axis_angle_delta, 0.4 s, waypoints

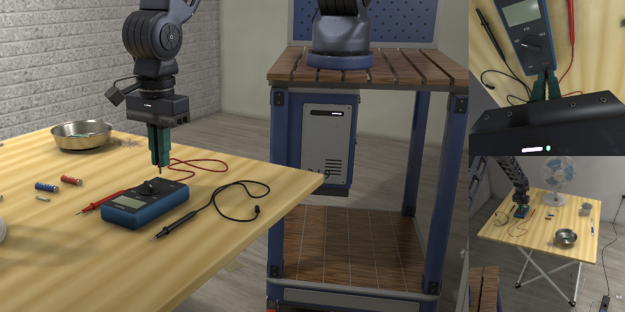R 863 -402 75, 0 0 -100, -36 -93 0, 7. Camera 1673 -101 387, -92 -18 -34, -19 98 -1

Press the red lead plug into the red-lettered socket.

position: 0.0 0.0 -1.0; gripper: 0.0
